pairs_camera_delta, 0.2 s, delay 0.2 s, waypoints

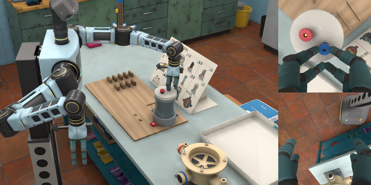R -224 219 1395, 0 84 54, -10 -53 84, 112, tips 19 -66 131, 19 66 131, -19 66 131, -19 -66 131. L 178 -31 1961, -1 85 53, 25 -51 82, 17, tips 19 16 130, 19 -18 131, -19 -4 127, -19 7 127. Base. Camera 1248, 0 -85 -53

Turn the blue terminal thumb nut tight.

R: position x=+0 y=+0 z=+0 thumb thumb_x=+0 thumb_y=+0 thumb_z=+0 index index_x=+0 index_y=+0 index_z=+0 middle middle_x=+0 middle_y=+0 middle_z=+0 ring ring_x=+0 ring_y=+0 ring_z=+0 | L: position x=-11 y=+6 z=-11 rotation rx=-0.1 ry=+44.0 rz=+27.6 grip=-14 thumb thumb_x=+0 thumb_y=-18 thumb_z=-8 index index_x=+0 index_y=+30 index_z=-15 middle middle_x=+0 middle_y=+16 middle_z=-9 ring ring_x=+0 ring_y=-16 ring_z=-9 | base forward=+0 left=+0 turn_left=+0.0
